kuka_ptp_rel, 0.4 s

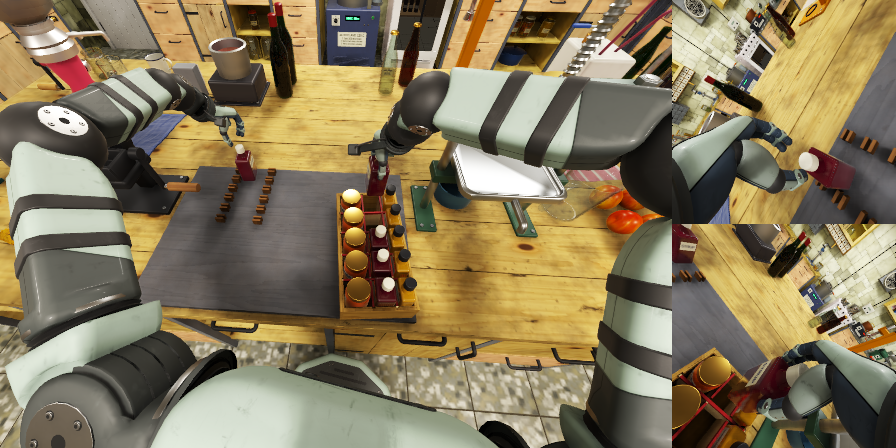R joints 128 6 61 87 53 -5 -19, 567 16 226, 0 0 -100, 97 24 0, 50, tips 12 8 104, 20 70 105, 5 71 106, -9 36 47. L joints 122 40 23 56 20 -31 -56, 653 436 170, 0 -1 -100, -99 11 0, 36, tips 13 -15 105, 20 -63 106, 6 -63 105, -8 -34 55. Torso joints 720. Base. Head 13 56. Camera 124 18 621, 55 12 -83, 22 -98 0

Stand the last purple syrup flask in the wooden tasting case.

R: PTP_REL {A1 -2.85, A2 0.45, A3 0.19, A4 1.38, A5 -0.24, A6 3.64, A7 0.23}
R: GRIP(35.3)
R: SET_thumb({thumb_x 1.4, thumb_y -0.8, thumb_z 0.9})
R: SET_ring({ring_x 0.0, ring_y 1.0, ring_z -0.9})
L: PTP_REL {A1 0.43, A2 0.18, A3 -0.09, A4 0.46, A5 0.13, A6 0.16, A7 -0.08}
L: GRIP(35.9)
